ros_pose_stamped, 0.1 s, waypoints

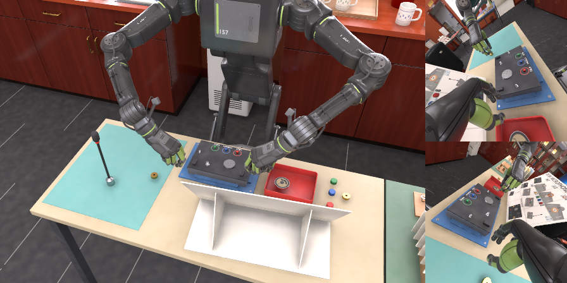R 521 -98 877, -4 0 -100, 9 100 0, 30, tips 15 24 124, 24 70 126, 6 70 125, -10 40 66, -22 39 59. L 477 201 888, -6 -1 -100, -32 95 1, 30, tips 15 -24 125, 24 -70 126, 6 -70 125, -10 -41 66, -22 -39 59. Base. Camera 1280 328 1789, -68 -25 -69, -32 95 -2
right_pose: {position: {x: 0.5208, y: -0.0977, z: 0.8767}, orientation: {x: -0.045, y: -0.999, z: 0.001, w: 0.019}}
right_gripper: {position: 0.0304}
right_thumb: {thumb_x: 0.0151, thumb_y: 0.0243, thumb_z: 0.1241}
right_index: {index_x: 0.0237, index_y: 0.0696, index_z: 0.1256}
right_middle: {middle_x: 0.0064, middle_y: 0.0697, middle_z: 0.1250}
right_ring: {ring_x: -0.0096, ring_y: 0.0401, ring_z: 0.0661}
right_little: {little_x: -0.0218, little_y: 0.0391, little_z: 0.0590}
left_pose: {position: {x: 0.4775, y: 0.2006, z: 0.8882}, orientation: {x: 0.165, y: -0.986, z: -0.001, w: 0.030}}
left_gripper: {position: 0.0304}
left_thumb: {thumb_x: 0.0146, thumb_y: -0.0243, thumb_z: 0.1249}
left_index: {index_x: 0.0236, index_y: -0.0695, index_z: 0.1256}
left_middle: {middle_x: 0.0061, middle_y: -0.0698, middle_z: 0.1252}
left_ring: {ring_x: -0.0099, ring_y: -0.0407, ring_z: 0.0658}
left_little: {little_x: -0.0216, little_y: -0.0393, little_z: 0.0591}
base: {forward: 0.0000, left: 0.0000, turn_left: 0.000}

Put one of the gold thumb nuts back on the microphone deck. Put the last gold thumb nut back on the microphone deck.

right_pose: {position: {x: 0.5464, y: -0.1417, z: 0.8567}, orientation: {x: -0.048, y: -0.999, z: 0.001, w: 0.018}}
right_gripper: {position: 0.0303}
right_thumb: {thumb_x: 0.0153, thumb_y: 0.0241, thumb_z: 0.1241}
right_index: {index_x: 0.0237, index_y: 0.0698, index_z: 0.1256}
right_middle: {middle_x: 0.0064, middle_y: 0.0694, middle_z: 0.1250}
right_ring: {ring_x: -0.0096, ring_y: 0.0399, ring_z: 0.0656}
right_little: {little_x: -0.0216, little_y: 0.0391, little_z: 0.0590}
left_pose: {position: {x: 0.4675, y: 0.2606, z: 0.8882}, orientation: {x: 0.317, y: -0.948, z: -0.003, w: 0.030}}
left_gripper: {position: 0.0306}
left_thumb: {thumb_x: 0.0146, thumb_y: -0.0242, thumb_z: 0.1250}
left_index: {index_x: 0.0235, index_y: -0.0696, index_z: 0.1256}
left_middle: {middle_x: 0.0061, middle_y: -0.0702, middle_z: 0.1259}
left_ring: {ring_x: -0.0099, ring_y: -0.0409, ring_z: 0.0659}
left_little: {little_x: -0.0214, little_y: -0.0393, little_z: 0.0585}
base: {forward: 0.0004, left: 0.0002, turn_left: 0.000}
